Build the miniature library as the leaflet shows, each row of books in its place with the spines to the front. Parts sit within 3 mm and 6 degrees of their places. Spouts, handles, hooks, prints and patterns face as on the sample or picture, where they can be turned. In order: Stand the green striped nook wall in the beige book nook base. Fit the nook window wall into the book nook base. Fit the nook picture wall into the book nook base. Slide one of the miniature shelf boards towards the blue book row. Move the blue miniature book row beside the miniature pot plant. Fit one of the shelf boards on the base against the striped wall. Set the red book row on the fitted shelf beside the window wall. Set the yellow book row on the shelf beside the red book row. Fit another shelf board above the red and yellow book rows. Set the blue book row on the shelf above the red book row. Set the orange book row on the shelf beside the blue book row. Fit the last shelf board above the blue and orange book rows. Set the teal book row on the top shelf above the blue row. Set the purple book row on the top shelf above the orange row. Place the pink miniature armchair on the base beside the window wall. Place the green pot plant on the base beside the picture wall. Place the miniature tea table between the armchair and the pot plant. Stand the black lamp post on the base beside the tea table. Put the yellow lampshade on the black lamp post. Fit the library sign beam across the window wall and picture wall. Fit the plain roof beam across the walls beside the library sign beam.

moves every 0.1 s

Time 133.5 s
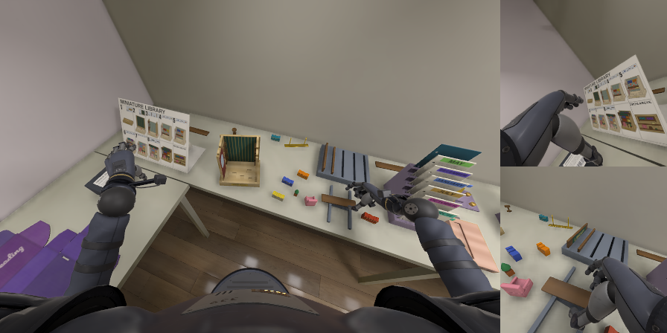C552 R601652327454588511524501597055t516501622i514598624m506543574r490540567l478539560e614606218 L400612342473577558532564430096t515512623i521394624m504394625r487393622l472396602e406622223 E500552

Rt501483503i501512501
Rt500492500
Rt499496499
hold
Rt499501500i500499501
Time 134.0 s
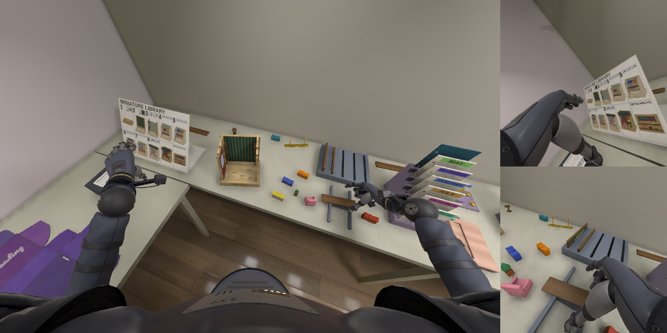C552 R601652327454588511524501597071t515488623i515605623m506543574r490540567l478539560e614606218 L400612342473577558532564430096t515512623i521394624m504394625r487393622l472396602e406622223 E500552

R499499500499500498500t500509501i500484502
R498499500499500496500t500514501i500482502
R495498501499500492500t500515501
R493497501498500488500t500513500i500489500
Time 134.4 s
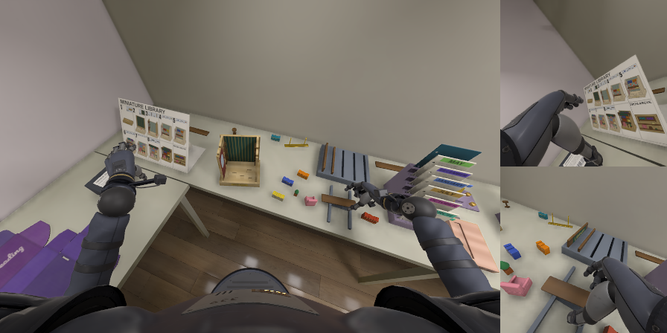C552 R600652327460591510524500597050t515501624i515588626m506543574r490540567l478539560e614606219 L400612342473577558532564430096t515512623i521394624m504394625r487393622l472396602e406622223 E500552

R491496502497500485500t500512500i500496500
R491496502497500484500t500506500i500496500
R490496503498500484500t500505500i500497500
R490497502498501484500i501495500m500500499r500500499l501500499
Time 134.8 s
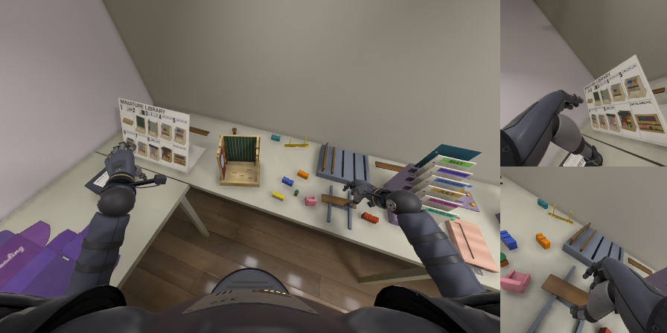C552 R597650328482598506524499597036t515512624i515582626m506543574r490540567l478539560e612608222 L400612342473577558532564430096t515512623i521394624m504394625r487393622l472396602e406622223 E500552

R492497502498501486500i500498500m500501500l501500500
R494498502498500489500t500503500i500496500m500500499
R496499501498500493500t499500500i500501500m500500501
R497499501499500496500t500499500
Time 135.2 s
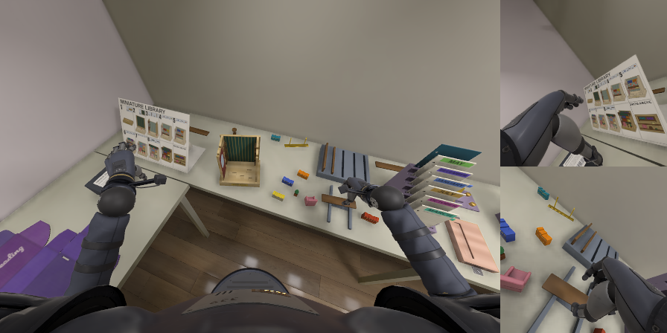C552 R595649328499600503525497597031t515514624i515578626m506544574r490540566l479539559e610610226 L400612342473577558532564430096t515512623i521394624m504394625r487393622l472396602e406622223 E500552

R499499500500500498500
R499500500500500499500
hold
R500500500
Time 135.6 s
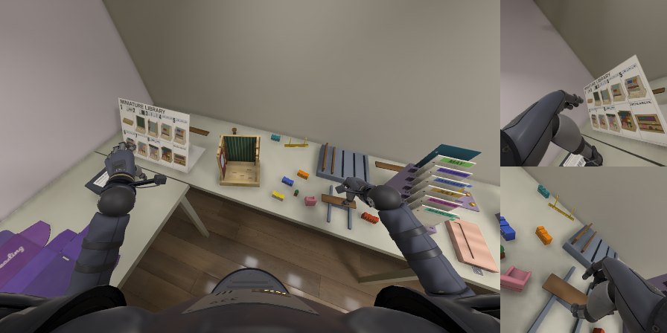C552 R594649329501600503525497597034t515513624i515580626m506544575r490540566l479539559e610611226 L400612342473577558532564430096t515512623i521394624m504394625r487393622l472396602e406622223 E500552

hold
R500504500
R500511499
R500517499
R500520500499501499500
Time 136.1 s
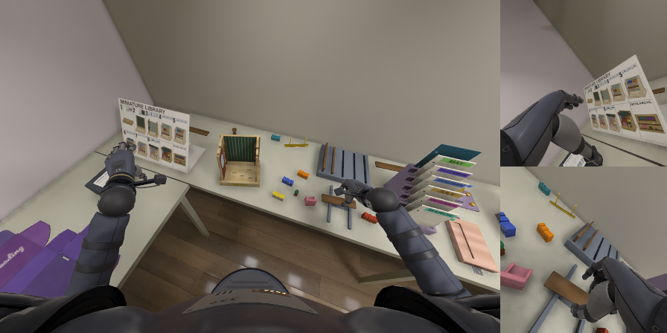C552 R594653328501600503525497597034t515513624i515580626m506544575r490540566l479539559e609612225 L400612342473577558532564430096t515512623i521394624m504394625r487393622l472396602e406622223 E500552

R500520500
R500517500500500500500
R500511499
hold
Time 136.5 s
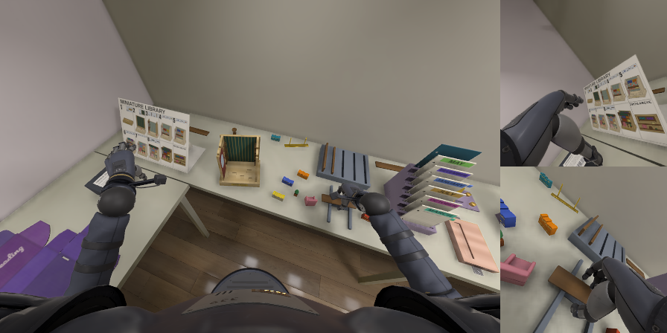C552 R594661328501600502525498597034t515513624i515580626m506544575r490540566l479539559e606614225 L400612342473577558532564430096t515512623i521394624m504394625r487393622l472396602e406622223 E500552

hold
Rt500501500i500499500
Rt500505500i500495500
hold
Rt500505500i500495500
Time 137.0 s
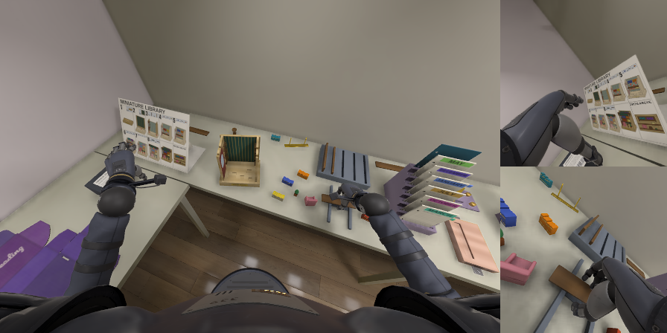C552 R594661328501600502525497597028t515517624i515576626m506544575r490540566l479539559e606614225 L400612342473577558532564430096t515512623i521394624m504394625r487393622l472396602e406622223 E500552

Rt500504500i500494500
Rt500504500i500494500
Rt500504500i500494500
Rt500504500i500494500
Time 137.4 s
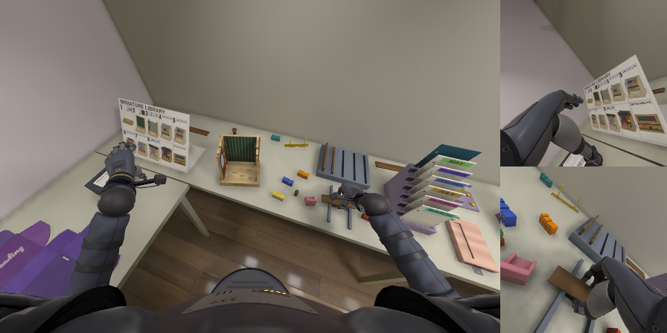C552 R594661328501600502525498597022t515520625i515571626m506544575r490540566l479539559e606614225 L400612342473577558532564430096t515512623i521394624m504394625r487393622l472396602e406622223 E500552

Rt500503499i500496499m500500499
Rt501508499i501492498m500500497r500500498l500501498
Rt501512498i502489497r500500497l500500497
Ri501489497m500500497r500500497
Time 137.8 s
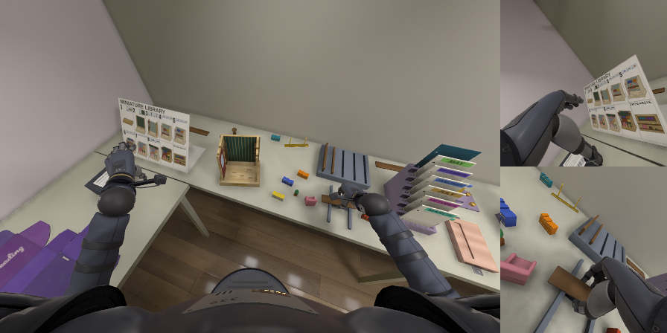C552 R594661328501600502525498597020t515521625i516569625m506544572r490540564l479539557e606614225 L400612342473577558532564430096t515512623i521394624m504394625r487393622l472396602e406622223 E500552

Rt501513497i501488497m500500497r500500497l501500498
Rm500500497r500500497l501501498
Rm500500497r500500497l501501498
hold
